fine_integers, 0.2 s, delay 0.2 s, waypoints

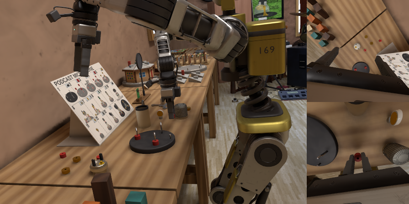R 286 -37 876, 0 1 -100, 5 -100 -1, 21. L 444 322 1149, 22 17 -96, 62 -79 0, 110. Base. Camera 29 1023 1256, 28 -92 -28, -96 -26 -13
28554,-3661,87575,-31340,-831,19,2064,44354,32234,114871,-28605,-9903,-3989,11000,0,0,0

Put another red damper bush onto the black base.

30108,3887,93309,-31081,-4248,40,1082,44368,32291,114840,-28632,-9865,-3965,11000,0,1,3
